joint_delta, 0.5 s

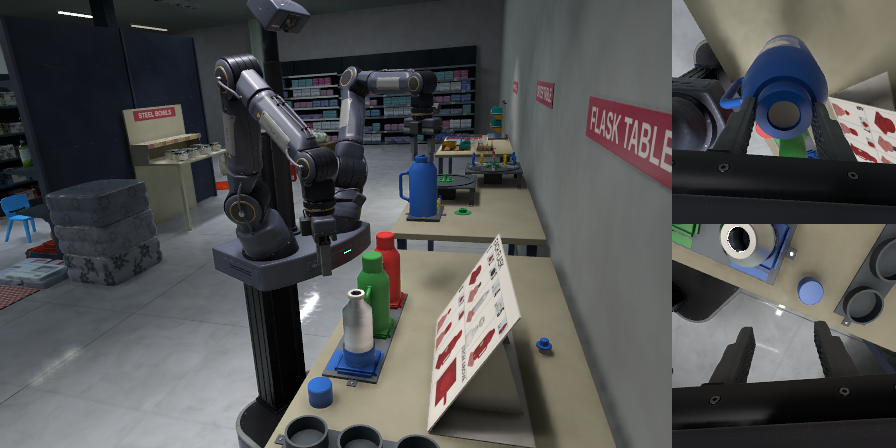R joints -38 20 -45 111 -7 53 -56, 405 -246 307, 0 0 -100, 82 -57 0, 53. L joints -29 -16 -22 109 -26 88 97, 289 312 451, -1 1 -100, 100 -2 -1, 49. Torso joints 584. Base. Camera 1078 -860 690, -68 67 -30, 71 70 -6

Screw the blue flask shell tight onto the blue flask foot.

R499498499502499499500500 L500499501500500502501490 B462464385
